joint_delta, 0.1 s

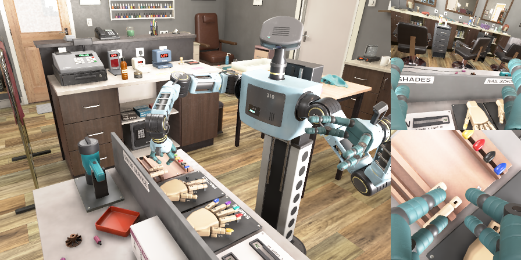R joints 97 19 -110 65 -75 102 92, 506 -173 91, -31 -28 -91, -66 75 0, 21, tips 19 -18 131, 19 18 131, -19 18 131, -19 -18 131. L joints -3 45 61 123 97 -73 85, 423 431 393, 91 -40 -7, -37 -90 24, 112, tips 19 66 131, 19 -66 131, -19 -66 131, -19 66 131. Torso joints 664. Base. Camera 1051 706 704, -57 -71 -42, -78 62 1

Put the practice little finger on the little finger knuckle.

R495578518525542455696500i500500500m500500500r500500500 B500500500
